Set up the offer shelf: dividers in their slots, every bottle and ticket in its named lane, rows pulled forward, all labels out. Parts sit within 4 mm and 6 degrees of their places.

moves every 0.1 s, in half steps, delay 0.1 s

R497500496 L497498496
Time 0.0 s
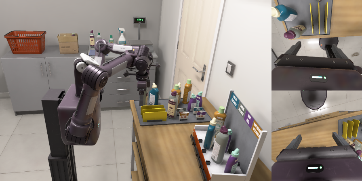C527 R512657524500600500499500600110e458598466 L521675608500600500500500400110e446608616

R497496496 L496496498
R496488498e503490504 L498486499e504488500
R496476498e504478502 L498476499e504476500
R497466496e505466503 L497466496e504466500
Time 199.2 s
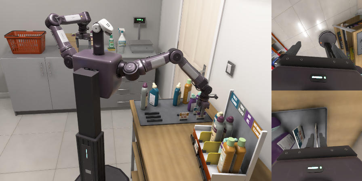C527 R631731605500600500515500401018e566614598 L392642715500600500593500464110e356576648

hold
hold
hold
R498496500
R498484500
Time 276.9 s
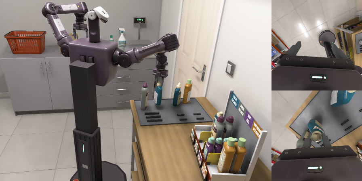C527 R553689643500600500586500449035e553587577 L385625727500600500593500463110e349559660

R522486457500536500500
R524488457500538498500
R523488455500538500500
R523488455500536500500
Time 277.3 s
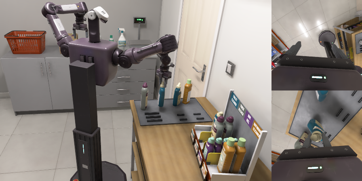C527 R558688634500600500568500427035e550586567 L385625727500600500593500463110e349559660

R523486455498536498500
R524486457498538498500
R524486457500538500500
R523486455500536500500
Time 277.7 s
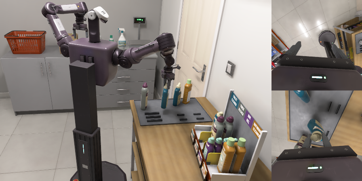C527 R564686625500600500544500410035e545583561 L385625727500600500593500463110e349559660

R523486455500536498500
R521486455500538498500
R521486455500538500500
R524486457500536500500
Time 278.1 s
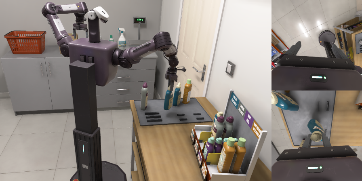C527 R570684615500600500516500401035e539580556 L385625727500600500593500463110e349559660

R524486457500536498500
R521486455500538500500
R521484455500538500500
R522486457500536498500
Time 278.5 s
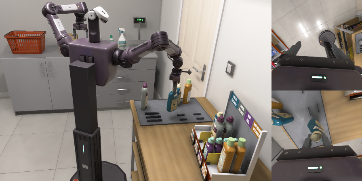C527 R576682605500600500488500401035e535579552 L385625727500600500593500463110e349559660

R521486455500536498500
R521486455500538500500
R523484455500538500500
R521484455500536500500
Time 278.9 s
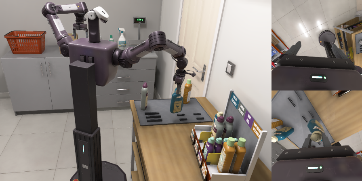C527 R581680596500600500460500408035e531578549 L385625727500600500593500463110e349559660

R521484455500536500500
R521484455498538498500
R521484455498538498500
R520484458500536500500
